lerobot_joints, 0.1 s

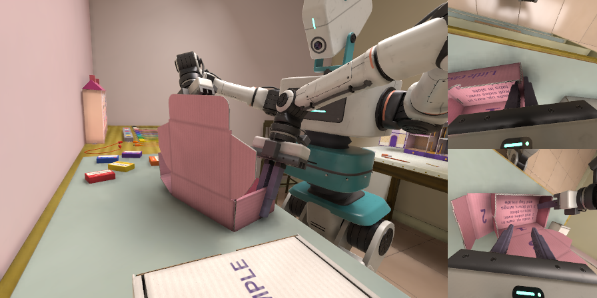R joints 107 47 -95 102 -60 67 -132, 469 -86 953, 6 53 -84, -9 84 53, 50. L joints 113 24 -113 125 -100 74 -69, 408 86 827, 34 6 -94, -18 98 0, 9. Torso joints 248. Base. Camera 767 433 1072, -56 -80 -21, -82 56 6
{"right_j1.pos": 107.5, "right_j2.pos": 47.3, "right_j3.pos": -95.0, "right_j4.pos": 101.9, "right_j5.pos": -60.4, "right_j6.pos": 67.0, "right_j7.pos": -132.1, "right_grip.pos": 39, "left_j1.pos": 113.0, "left_j2.pos": 23.9, "left_j3.pos": -112.9, "left_j4.pos": 124.6, "left_j5.pos": -99.6, "left_j6.pos": 74.2, "left_j7.pos": -68.6, "left_grip.pos": 7, "t1.pos": 248.4, "forward.pos": 0.0, "left.pos": 0.0, "turn_left.pos": 0.0}

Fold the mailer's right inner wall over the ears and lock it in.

{"right_j1.pos": 111.7, "right_j2.pos": 51.4, "right_j3.pos": -96.8, "right_j4.pos": 101.1, "right_j5.pos": -63.0, "right_j6.pos": 75.3, "right_j7.pos": -137.5, "right_grip.pos": 39, "left_j1.pos": 112.8, "left_j2.pos": 23.8, "left_j3.pos": -113.1, "left_j4.pos": 124.4, "left_j5.pos": -99.5, "left_j6.pos": 74.1, "left_j7.pos": -68.8, "left_grip.pos": 6, "t1.pos": 248.6, "forward.pos": 0.0, "left.pos": 0.0, "turn_left.pos": 0.0}
